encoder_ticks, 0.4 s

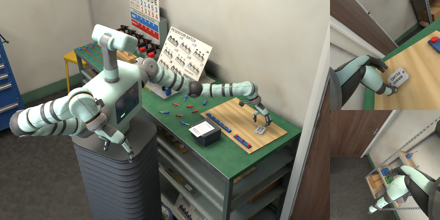R joints 44 126 -11 98 150 -94 41, 357 -433 504, 0 0 -100, 100 0 0, 81, tips 13 -10 103, 18 89 104, 3 90 105. L joints 41 37 8 56 64 -80 0, 608 454 61, -1 0 -100, -99 13 1, 51, tips 13 -8 105, 20 -71 106, 5 -71 105. Torso joints 311. Base. Camera 901 -1059 1284, -40 69 -60, 88 48 -4
2553,3487,1924,3165,3753,976,2519,81,13,-10,103,18,89,104,3,90,105,2516,2472,2140,2685,2776,1142,2043,51,13,-8,105,20,-71,106,5,-71,105,311,0,0,2048

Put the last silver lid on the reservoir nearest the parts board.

2552,3486,1924,3165,3753,976,2519,81,13,-10,103,18,89,104,3,90,105,2528,2462,2136,2648,2768,1175,2007,51,13,-7,105,20,-71,106,5,-71,105,311,0,0,2048
